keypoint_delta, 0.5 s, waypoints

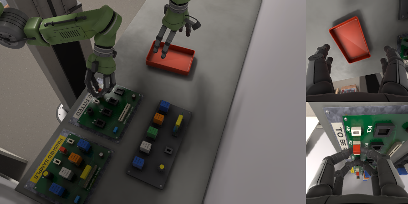R -164 713 449, -18 89 -42, 92 0 -39, 10, tips 18 -13 145, 18 13 146, -18 5 145, -18 -4 145. L 100 638 630, 0 100 0, -66 0 -75, 126, tips 18 74 147, 18 -74 147, -18 -74 147, -18 74 147. Base. Camera 766, 4 87 50, 100 -4 0

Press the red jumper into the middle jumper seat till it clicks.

R497516499510499497491499505t500531482i500457470m500462468r500538468 L499500501 B500500500
